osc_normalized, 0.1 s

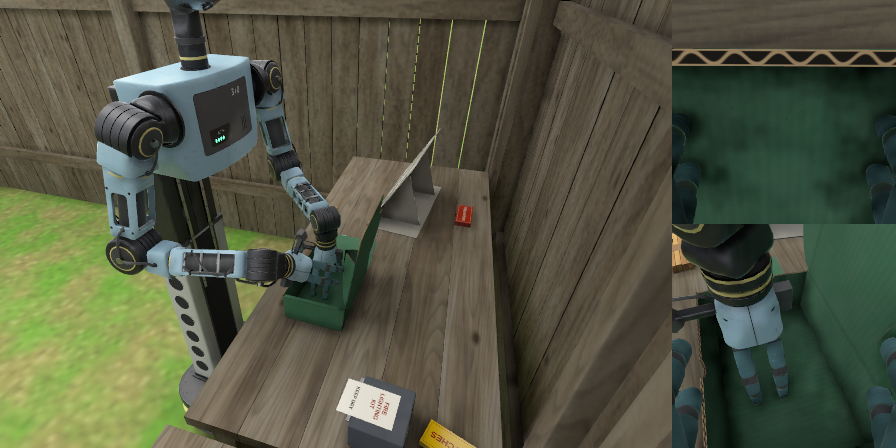R 363 -48 153, 18 80 -58, 97 -22 0, 112, tips 19 -66 131, 19 69 130, -19 66 131, -19 -66 131. L 346 54 14, 0 0 -100, -6 100 0, 112, tips 18 66 131, 19 -66 131, -19 -67 131, -19 66 131. Base. Camera 715 -742 808, -32 76 -56, 92 39 -1

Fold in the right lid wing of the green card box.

[-0.093, -0.023, 0.000, -0.001, 0.004, 0.046, -0.99, 0.000, 0.000, 0.000, 0.000, 0.000, 0.000, 0.000, 0.000, 0.000, 0.000, 0.000, 0.000, 0.000, 0.000, 0.000, 0.000, 0.000, 0.000, -0.81, 0.000, 0.000, 0.000, 0.000, 0.000, 0.000, 0.000, 0.000, 0.000, 0.000, 0.000, 0.000, 0.000, 0.000, 0.000]
